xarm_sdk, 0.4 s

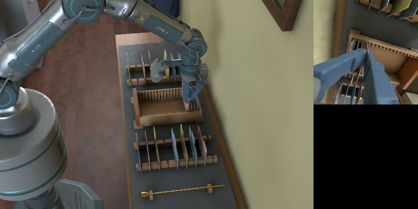R 655 -57 116, -1 -1 -100, -99 13 1, 1. Base. Camera 305 -898 1041, 18 66 -73, 97 -26 1
arm.set_servo_cartesian([655.1, -56.8, 115.9, 179.4, -0.8, -97.3])
arm.set_gripper_position(6)
base.move(0.0, 0.0, 0.0)

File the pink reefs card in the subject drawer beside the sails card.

arm.set_servo_cartesian([654.7, -58.0, 95.1, 179.3, 0.0, -97.3])
arm.set_gripper_position(0)
